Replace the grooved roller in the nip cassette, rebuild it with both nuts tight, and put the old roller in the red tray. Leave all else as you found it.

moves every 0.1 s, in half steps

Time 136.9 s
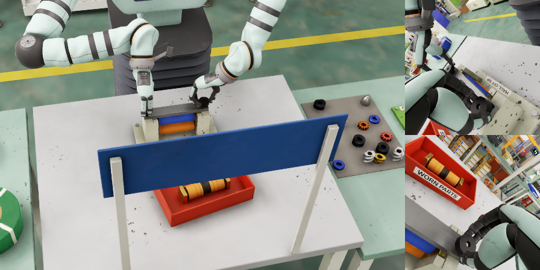C547 R478782537500600500505500400019t506522603i518554605m503553605e403746554 L518782546500600499600500503020t518477604i515442606m502447605e567684587

Rt500499500i500501500m500501500
Rt501499500m500501500
Rt502498500i500502500m500502500
Rt502498500i499502500m500502500
Rt503495500i499505500m500506500
Rt505491500i499511499m500511500
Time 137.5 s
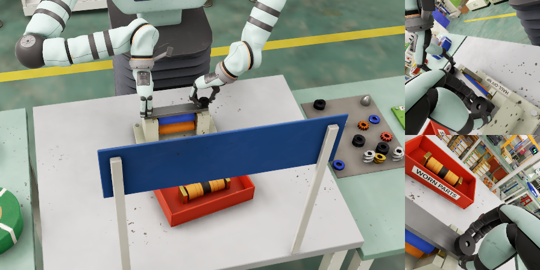C547 R478782537499600500504500400027t507518603i517558606m503557605e403746553 L518782546500600499600500503020t518477604i515442606m502447605e567684587

Rt505492501i500510500
Rm501507500
Rt502498501
hold
R501496504500492500500t501501500
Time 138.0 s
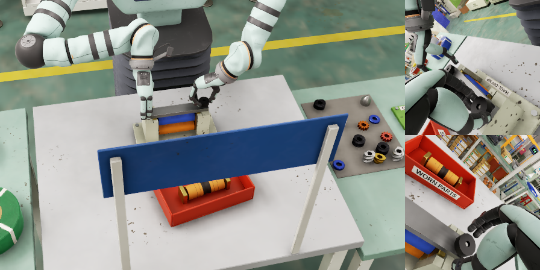C547 R478782537499600500504500400045t512510605i517568606m504568605e403746553 L518782546500600499600500504020t518477604i515442606m502447605e567684587

R501496504502454500500
R499496506502414500500
R497496504500396498500
R500494502498400498500
R502494502496438497500
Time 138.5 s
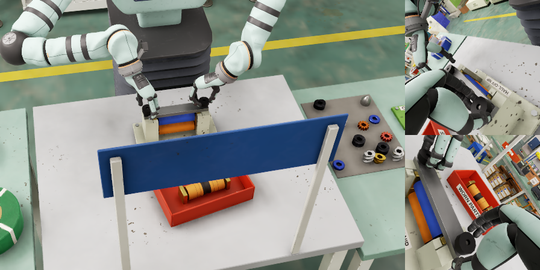C547 R478782537499600501569501428044t512511604i517568606m504568605e389750562 L518782546500600499600500504020t518478604i515443606m502447605e567684587

R502494502498478498500
Li501529487m502509496
R501496504
hold
Li498527489
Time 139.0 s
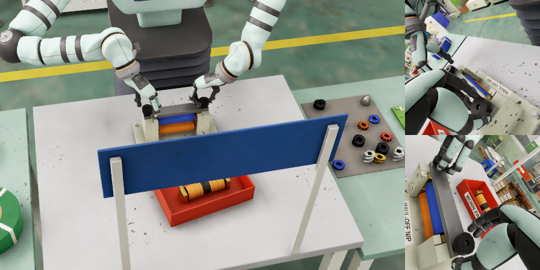C547 R478782537500600500576500435044t512511604i517568606m504568605e388750563 L518782546500600500600500503020t517477604i519443606m502447605e567684587

R503496507
hold
hold
Li499528488
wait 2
R501496504t500505500i500495500m500495500
hold
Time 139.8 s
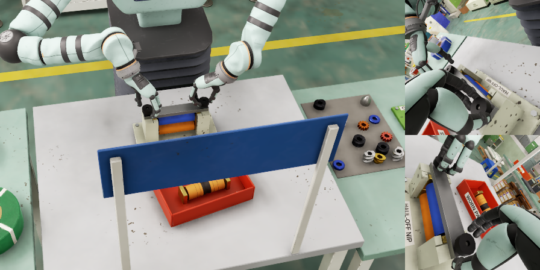C547 R478782537500600500576500435043t512512604i517567606m504567605e388750562 L518782546500600500600500503020t517477604i519443606m502447605e567684587

Ri500495500
R501496504t500504500i500494500m500495500
Rt500504500i500494500
Rt500504500i500494499m500496500
R501496504t500504500i500493499m500496500
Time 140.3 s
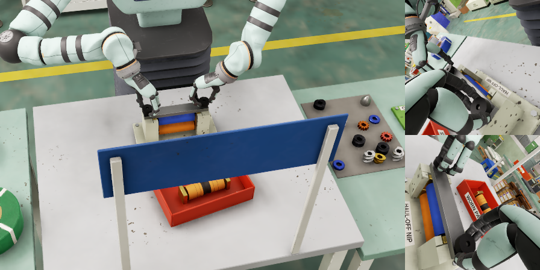C547 R478782537500600500576500435028t512518604i517558606m504559605e388750562 L518782546500600500600500503020t517477604i519443606m502447605e567684587

Rt500504500i500496500m500496500
Rt500499500i501500500m500496500
R501496504500504500500m500495500
R501496504500530500500t501503499i500497499m499500500
R501496504498550500500t502516496i499489497m500497498
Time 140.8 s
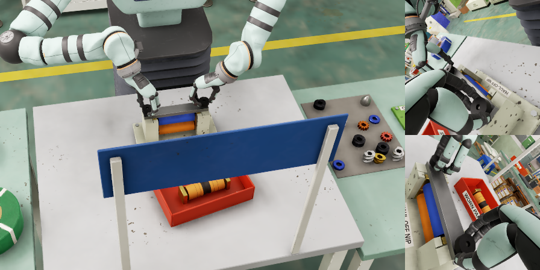C547 R478782537500600500569500428026t512518605i518557605m504556606e389750562 L518782546500600500600500503020t517477604i519443606m502447605e567684587

R499496504498536500500t503527491i499482494m500492496
hold
R500494502t504525492i499482494m500491497
Rt504528490i498481493m500489496
R500496502500506500500t505533486i498478491m501488495
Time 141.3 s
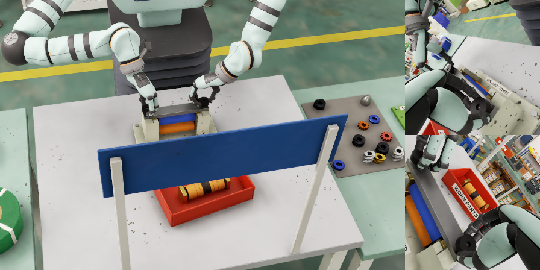C547 R478782537500600500557500418021t511521604i519555605m503555605e391750560 L518782546500600500600500503020t517477604i519443606m502447605e567684587

R500496502500530500500
R498496502500550502500t506533486
R499494504500536500500t506526490i495485494m500490496
R499494504498514500500t507523492i494487495m499491496
Rt509525491i494485494m500490496
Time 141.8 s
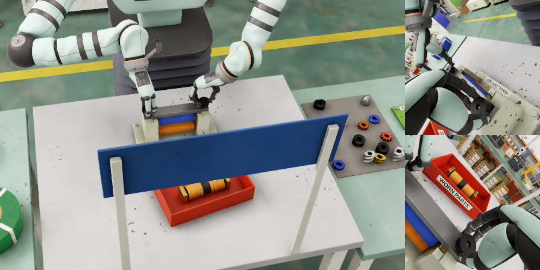C547 R478782537500600499533500406021t508522604i521554605m504556605e396749557 L518782546500600500600500503020t517477604i519443606m502447605e567684587

Rt510528490i496482493m500489496
R498496502500504500500t511532486i497478491m501487495
R496496501502530500500t512532486
R496496501500552500500
R498496502498538502500t513532486i495479490e532492486
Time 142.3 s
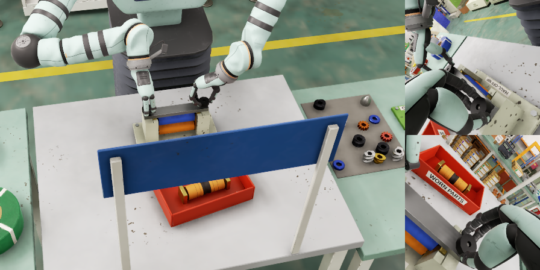C547 R479782537500600500514500401019t506523603i523552605m504556605e401748555 L518782546500600500600500504020t517477604i519443606m502447605e567684587

hold
Rt518532486m500486494
hold
Rt515526491i501484494m500491496
R495494503502504500500t505509498i500494498m500497499
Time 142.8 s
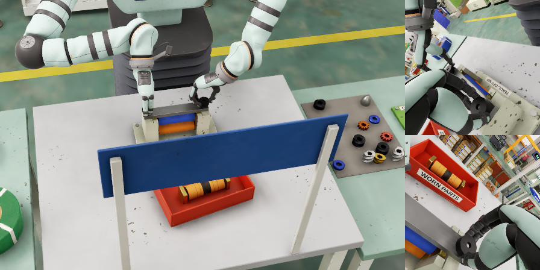C547 R479782537500600499509499400020t505522603i517554605m504555605e403748554 L518782546500600500600500503020t517477604i519442606m502447605e567684587

Rt499500500i500501500m500501500
R497496504500502500500t499499500i499501500m500501500
Rt500498500i499502500m500502500
Rt501498500i499502500m500503500
Rt502494500i499505500m500506500
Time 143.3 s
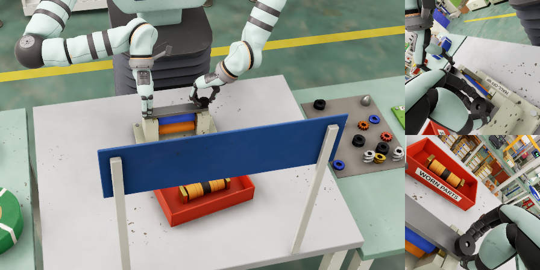C547 R478782537500600499508499400027t504519603i516558605m504559605e403747554 L518782546500600500600500504020t517477604i519443606m502447605e567684587

Rt505490500i500512499m500511500
Rt506492501i501510500m499508500
Rt506495501i502506500
hold
Rt503500500
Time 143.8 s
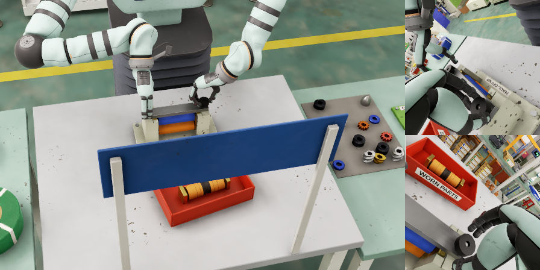C547 R478782537500600500508500400045t511510605i518568605m504567605e403747554 L518782546500600500600500504020t517477604i519443606m502447605e567684587

R501496504500492500500
R501496504502454500500
R499498506502414500500
R497496504498396500500
R500494502498400498500
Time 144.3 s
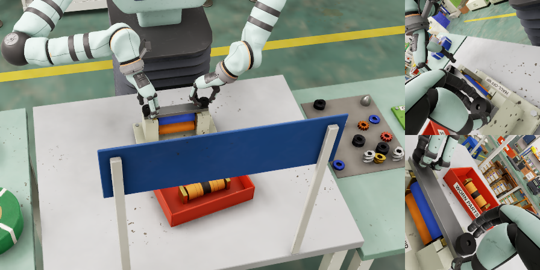C547 R478782537499600500565501424044t513511604i518568605m504567605e392751561 L518782546500600499600500504020t517477604i519443606m502447605e567684587

R502494502498438498500
R502494502498478498500
hold
hold
Rt500503500i500497500m500497500
Rt500505500i500495500m500495500
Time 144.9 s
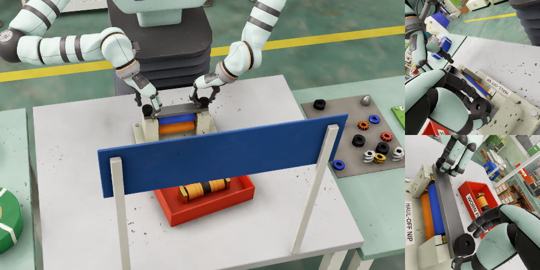C547 R478782537500600500578500438042t513512604i518567605m504566605e388750563 L518782546500600500600500504020t517477604i519443606m502447605e567684587

Ri500495500m500495500
Rt500505500i500495500m500495500
Rt500504500i500495500m500495500
Rt500504500i500495500m500495500
Rt500504500i500495500m500495500
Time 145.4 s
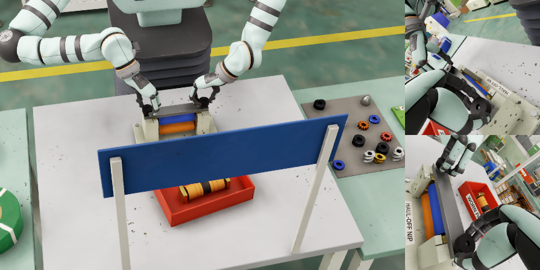C547 R478782537500600500578500437028t513518604i518559605m504558605e388750563 L518782546500600500600500504020t517477604i519443606m502447605e567684587

Rt500504500i500495500m500495500
Rt500499500i500495500m500495500
R501498504500506500500t500501500i500499500m500499500
R501498504500532500500t501514496i500491497m500496498
R499496504500550500500t503527491i499484494m500493497
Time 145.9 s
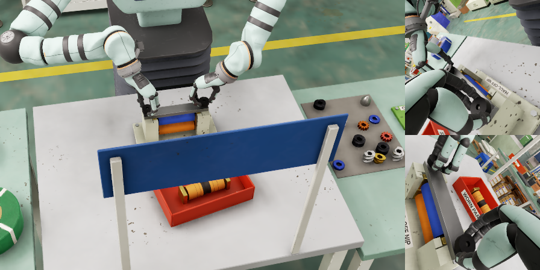C547 R478782537500600500567500426023t511520604i518556605m504555605e389750562 L518782546500600500600500504020t517477604i519443606m502447605e567684587

R499496504500534500500t505535485i499478491m500489495
R500496502498512500500t506533486
Rt507533486m501487495
R500496502500500500500
R500496502500506500500
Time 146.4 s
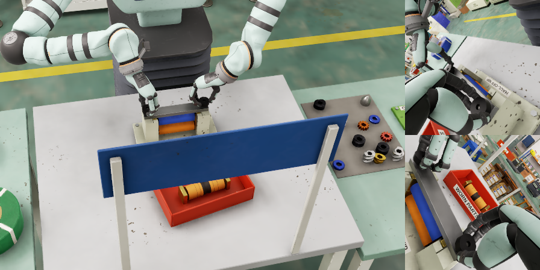C547 R478782537500600500559500419021t511521604i520554605m504555605e391750561 L518782546500600500600500504020t517477604i519443606m502447605e567684587

R500496502500532500500
R500496502500550500500
R500496502500534500500
Rt512533486m499486494
hold
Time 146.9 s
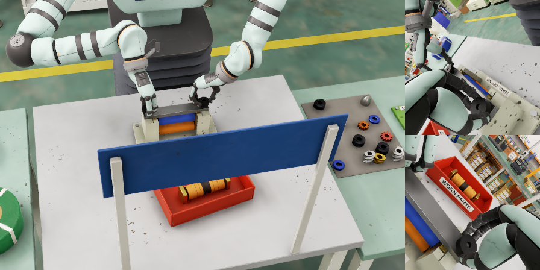C547 R479782537501600500537500407020t507522604i521553605m504556606e395750558 L518782546500600500600500504020t517477604i519443606m502447605e567684587

R496496501500502502500t514533486m499485494
hold
Rt515533485i496481492
R498496502500508500500
R498496502500534500500
